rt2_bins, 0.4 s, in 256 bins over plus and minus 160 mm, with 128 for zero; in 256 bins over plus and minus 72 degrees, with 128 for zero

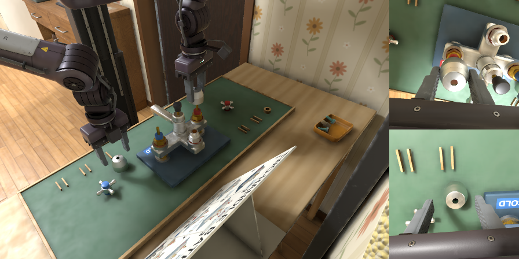R 405 -186 71, 0 0 -100, -15 99 0, 62. L 447 75 179, 0 0 -100, 28 -96 0, 43. Base. Camera 934 -297 580, -60 45 -66, 62 78 -4

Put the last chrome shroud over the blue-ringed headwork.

0 128 129 128 128 128 128 111 128 129 127 128 128 128 178 128 128 128
